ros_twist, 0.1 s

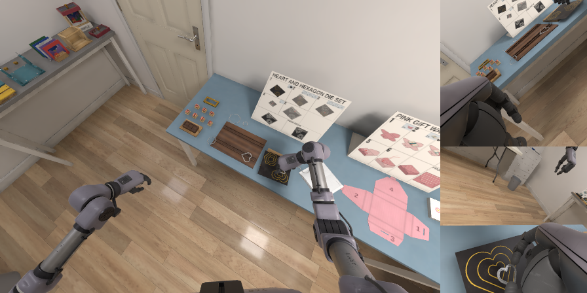R 414 -352 33, 0 -2 -100, -14 99 -2, 13, tips 15 26 108, 22 65 109, 5 44 68, -12 41 60, -27 39 55. L 350 339 137, 0 0 -100, -76 64 0, 9, tips 15 -29 124, 22 -63 126, 5 -43 74, -11 -40 66, -27 -37 59. Base. Head -3 66. Camera 219 -3 831, 41 -2 -91, -5 -100 0

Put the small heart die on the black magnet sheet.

right_twist: {linear: {x: -0.027, y: 0.021, z: -0.001}, angular: {x: 0.01, y: 0.01, z: 0.05}}
right_gripper: {position: 0.010}
right_thumb: {thumb_x: 0.000, thumb_y: 0.000, thumb_z: 0.000}
right_index: {index_x: 0.000, index_y: 0.000, index_z: 0.000}
right_middle: {middle_x: 0.000, middle_y: 0.000, middle_z: 0.000}
right_ring: {ring_x: 0.000, ring_y: 0.000, ring_z: 0.000}
right_little: {little_x: 0.000, little_y: 0.000, little_z: 0.000}
left_twist: {linear: {x: 0.000, y: 0.000, z: 0.000}, angular: {x: 0.00, y: 0.00, z: 0.00}}
left_gripper: {position: 0.009}
left_thumb: {thumb_x: 0.000, thumb_y: 0.000, thumb_z: 0.000}
left_index: {index_x: 0.000, index_y: 0.000, index_z: 0.000}
left_middle: {middle_x: 0.000, middle_y: 0.000, middle_z: 0.000}
left_ring: {ring_x: 0.000, ring_y: 0.000, ring_z: 0.000}
left_little: {little_x: 0.000, little_y: 0.000, little_z: 0.000}
cmd_vel: {linear: {x: 0.000, y: 0.000}, angular: {z: 0.00}}
head: {pan: 0.00, tilt: 0.00}
